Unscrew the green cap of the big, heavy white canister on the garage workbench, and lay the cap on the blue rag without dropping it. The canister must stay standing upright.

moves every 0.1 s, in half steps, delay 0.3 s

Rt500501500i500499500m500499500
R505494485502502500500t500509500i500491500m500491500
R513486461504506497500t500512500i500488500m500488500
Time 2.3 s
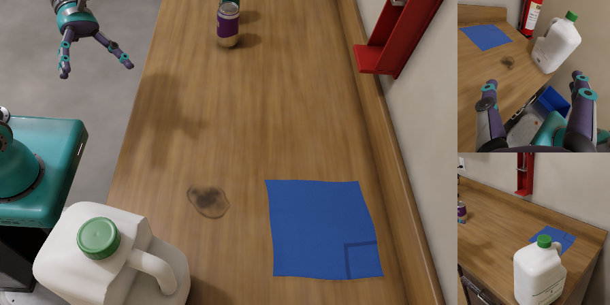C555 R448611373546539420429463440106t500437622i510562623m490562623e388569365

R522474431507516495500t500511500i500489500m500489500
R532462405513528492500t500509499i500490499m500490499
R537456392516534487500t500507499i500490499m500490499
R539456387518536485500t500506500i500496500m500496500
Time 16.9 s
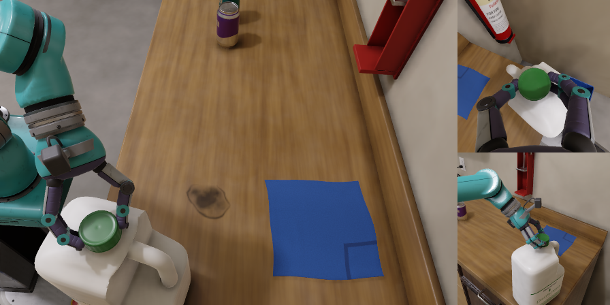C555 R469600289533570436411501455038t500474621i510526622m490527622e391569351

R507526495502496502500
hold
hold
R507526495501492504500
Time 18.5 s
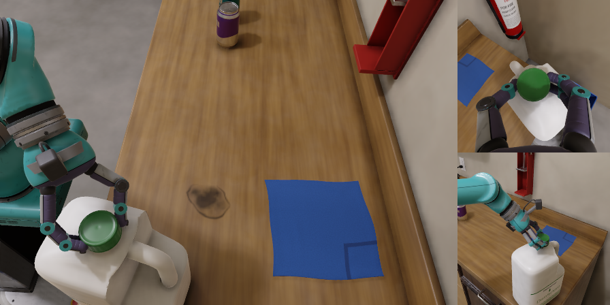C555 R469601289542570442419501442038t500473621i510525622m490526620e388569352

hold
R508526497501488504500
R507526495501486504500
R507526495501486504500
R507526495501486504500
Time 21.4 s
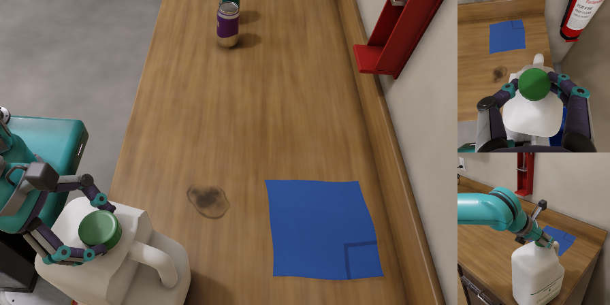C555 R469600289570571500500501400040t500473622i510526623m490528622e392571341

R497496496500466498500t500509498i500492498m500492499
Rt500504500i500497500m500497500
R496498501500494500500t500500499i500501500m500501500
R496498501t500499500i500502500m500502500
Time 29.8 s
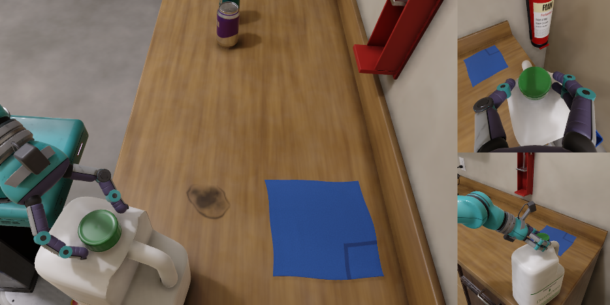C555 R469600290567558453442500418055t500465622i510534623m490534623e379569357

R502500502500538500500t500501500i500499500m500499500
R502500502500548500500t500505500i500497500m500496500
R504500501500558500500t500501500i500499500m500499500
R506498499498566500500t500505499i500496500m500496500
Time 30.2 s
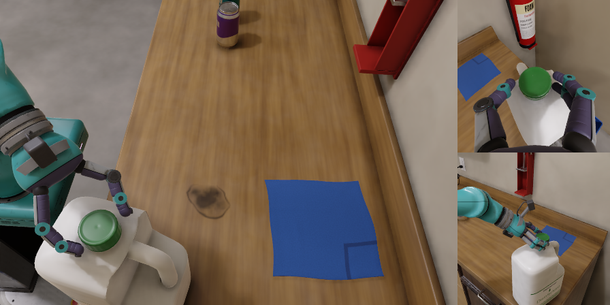C555 R469600290555558439426500433055t500465622i510534623m490534623e381569356

R508498499498568500500t500499500i500499500m500501500
R506500499500558500500i500500501m500501500
R504502501500546500500t500504500i500496500m500496500
R500500500500532500500i500499500
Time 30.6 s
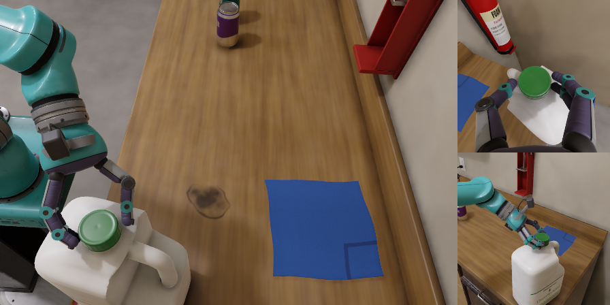C555 R469600290524558422404500471050t500468622i510532623m490532623e395570352

R500500500500518500500i500500499m500495500
Rt500501500i500499500m500499500
Rt500503499i500496499m500497499
R500500500t500508498i500492499m500493499
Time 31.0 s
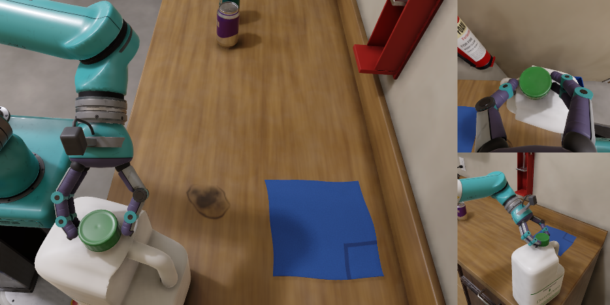C555 R469600290501558418400500499047t500470622i510531624m490531623e405572350

Rt500511498i500490499m500490499
Rm500491499
Rt500511498i500490499m500490499
R500500500498498500500m500490498
R500500500498492500500
R498500500500484500500
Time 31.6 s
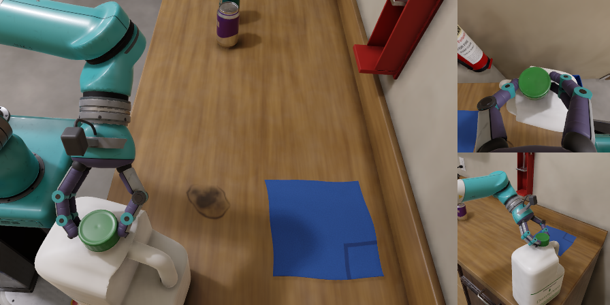C555 R469600290498558418400500502042t500473622i510529623m490529623e406573350

R496500501502466500500
R496500499500448500500
R496500499500442500500
R496500499502440500500
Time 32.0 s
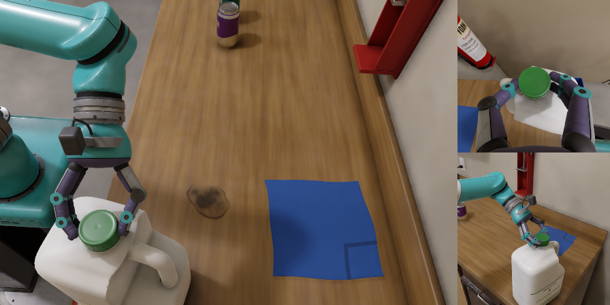C555 R469600290509558419401500488042t500473622i510529623m490529623e400571351

R496500499502440500500
R496502499500444500500
R498500498500454500500
R498500498500462500500
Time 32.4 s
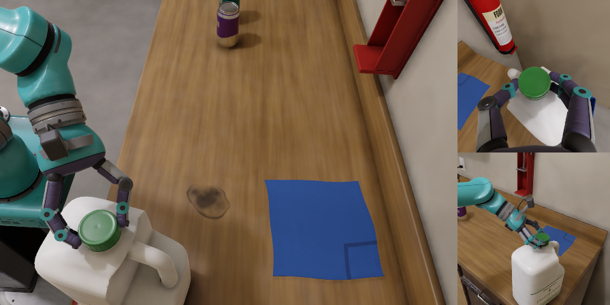C555 R469600290543558431415500447042t500473622i510529623m490529623e384569355

R500500498500466500500
R500500498500470500500
R500500498500472500500
R500500498500472500500
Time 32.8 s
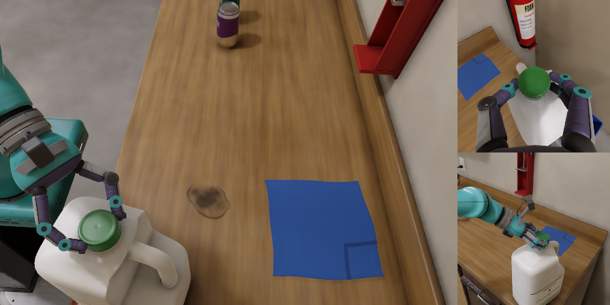C555 R468600290562558447435500424042t500473622i510528623m490529623e379569357

R500502498500472500500
R500502498500468500500
R499500496500464500500
R499498496500458500500
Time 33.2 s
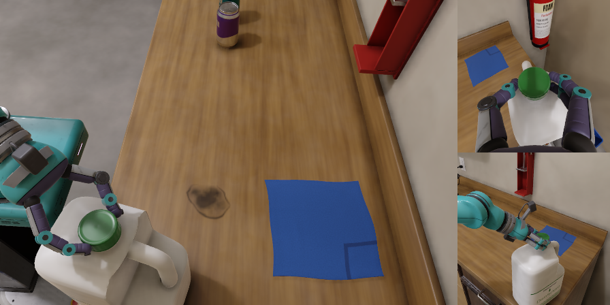C555 R468600289571558459449500414042t500473622i510528623m490529623e380569357

R499498496500450500500
R501496496500444500500
R501494496498442500500
R501494496498442498500
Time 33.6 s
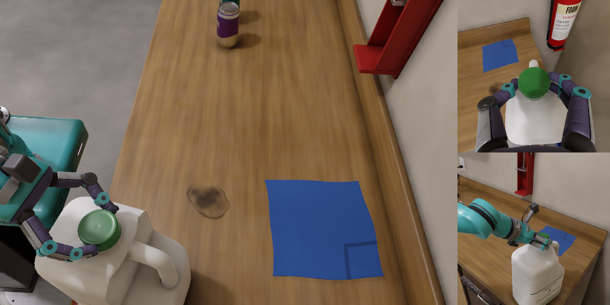C555 R468599289580558485481501402042t500472622i510528623m490529623e385569352

R499498496500452500500
R499500496502466500500
R500500498500482500500
hold
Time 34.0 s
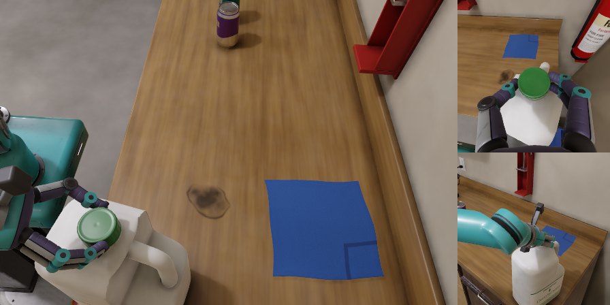C555 R468598289580558517520500402042t500472622i510528623m490529623e392571337

R500500502500498500500
hold
hold
R502482500
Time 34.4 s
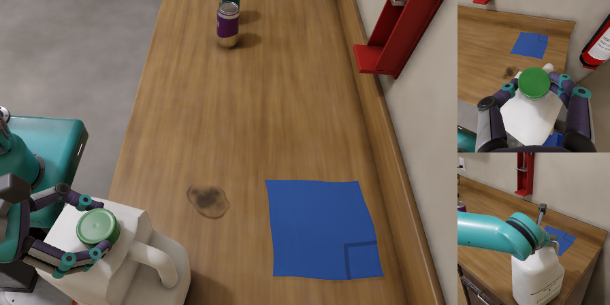C555 R468598289578557524529500404042t500472622i510528623m490529623e393573333

R507462503
R536452522500504500500
R571456542500510502500
R594484556500514502500
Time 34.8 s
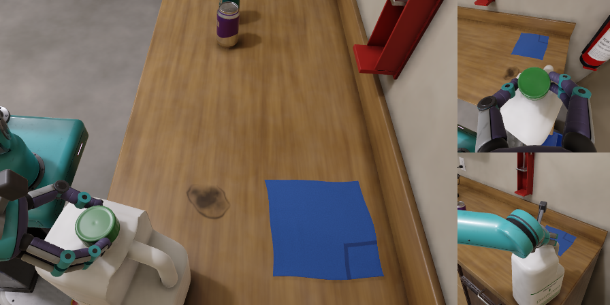C555 R469594289578558524529500404042t500472622i510528623m490529623e394573333

R601516563500518502500
R601544563500520502500
R598560559500520502500
R595570554500518502500
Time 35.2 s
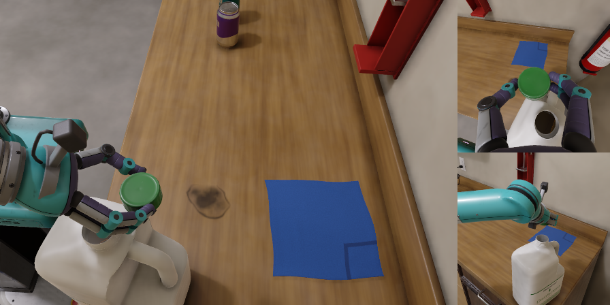C555 R487591300579559516520501402042t500472622i510528623m490529623e399573337

R592578550500516502500
R589586545500514502500
R589588541500512500500
R588590537498508498500
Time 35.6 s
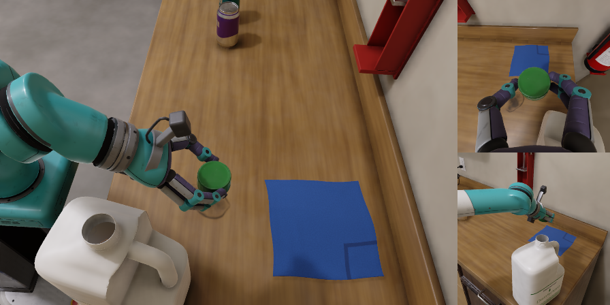C555 R505603310579561507508502400042t500472622i510528623m490529623e404573341

R588592535496504499500
R589594531491500497500
R590594524487496496500
R591594518485492495500
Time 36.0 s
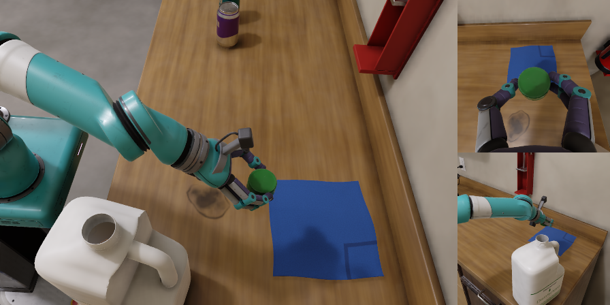C555 R527624320579561501501500400042t500472622i510528623m490529623e421581341

R588594515487488494500
R581592508489484494500t500512497m500492499
R567586502491482496500
R546576498495486497500
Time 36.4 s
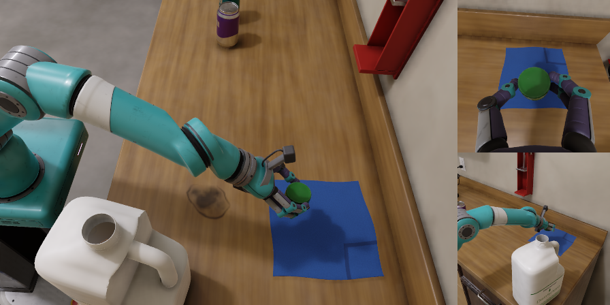C555 R546644324581559500506491401042t500472622i510528623m490529623e438597341

R528562497497492496500
R512542498
R504526497
R500516498
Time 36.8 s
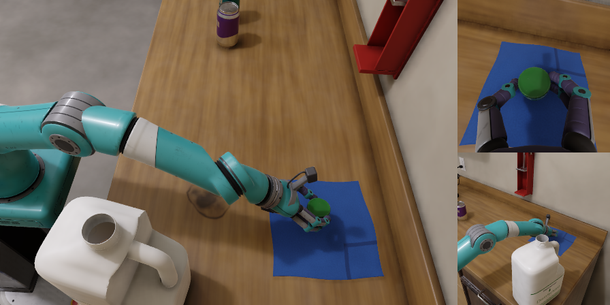C555 R557660325582557505516486402042t500473622i510528623m490529623e448614338

R500512498
R500508500
R500504500
hold
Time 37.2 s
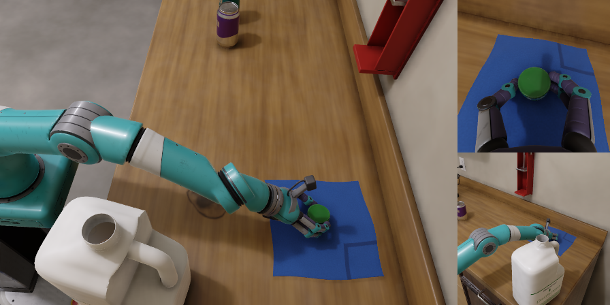C555 R557664325582557505516486402042t500473622i510528623m490529623e449616338

hold
R500504500
R500506500t500509498i500493499m500494500
Rt500503500i500498500m500498500
Rt500499500i500501500m500501500
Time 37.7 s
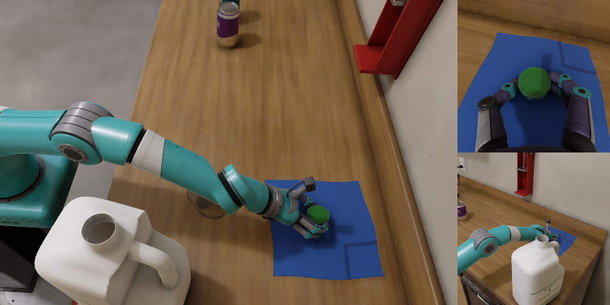C555 R557665325582557505516486402042t500473622i510528623m490529623e449616338

Rt500498500i500502500m500502500
Rt500497500i500503500m500503500
Rt500496500i500504500m500504500
Rm500503500
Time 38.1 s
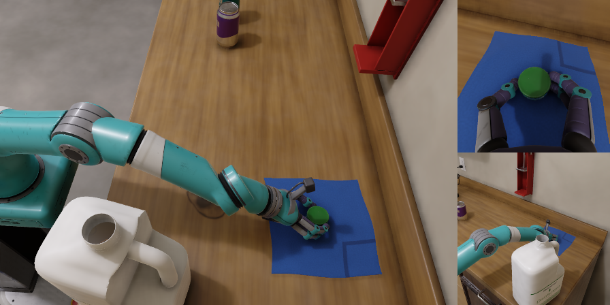C555 R557665325582557505516486402043t500472622i510529624m490530623e449617338

Rt500497500i500502500m500501500
Rt500495500i500503500m500502500
R500496498t500492500i500507500m500506500
R500490498
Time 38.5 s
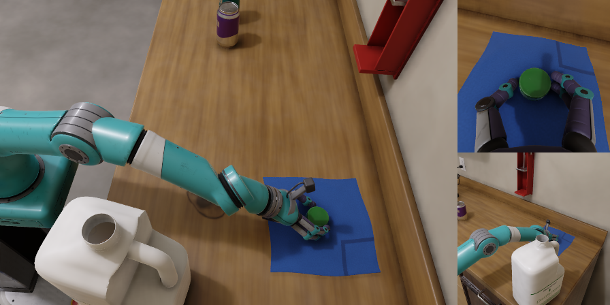C555 R557666325582557505516486402052t500468622i510533624m490533623e449617338

R498484498
R492478499
R482466499
R471452499
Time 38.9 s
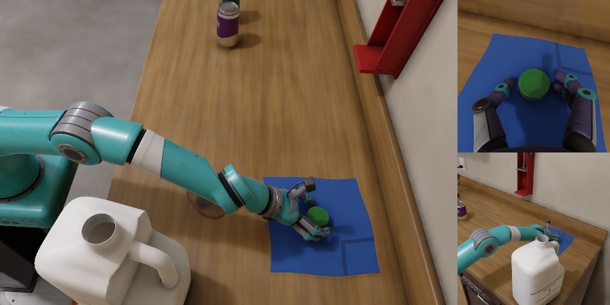C555 R557664324582556505516486402063t500461622i510539624m490538623e449616338

R459440497
R451436497
R451444499
R459458499500498502500
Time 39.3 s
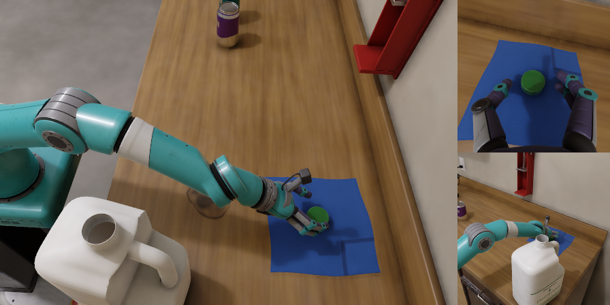C555 R551654324582556505516486402065t500460622i510540624m490539623e443605338

R477476498
hold
hold
hold
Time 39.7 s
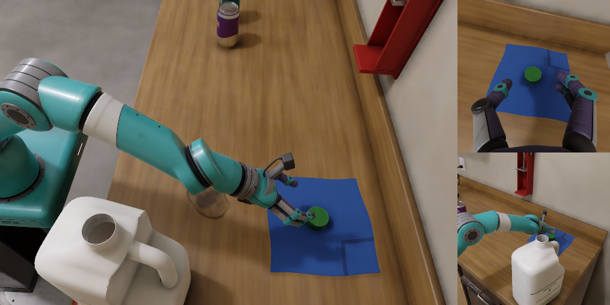C555 R543644324582557506517486402065t500460622i510540624m490539623e436594339

hold
hold
hold
hold
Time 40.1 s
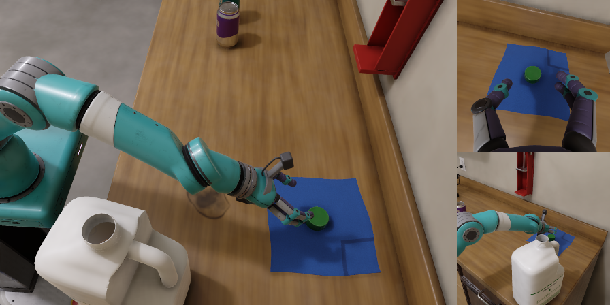C555 R543644324582557506517486402065t500460622i510540624m490539623e436594339

hold
hold
hold
hold
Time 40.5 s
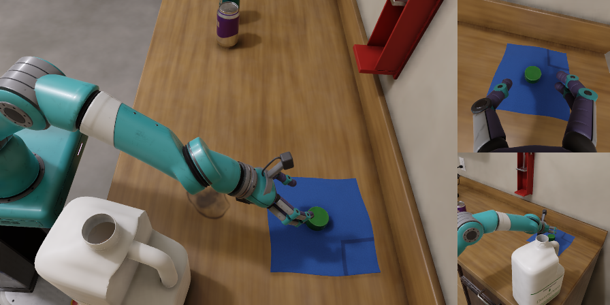C555 R543644324582557506517486402065t500460622i510540624m490539623e436594339

hold
hold
hold
hold
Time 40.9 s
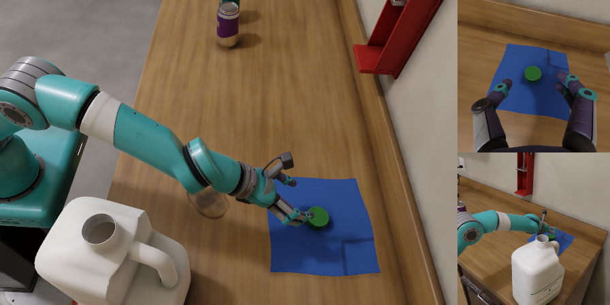C555 R543644324582557506517486402065t500460622i510540624m490539623e436594339

done
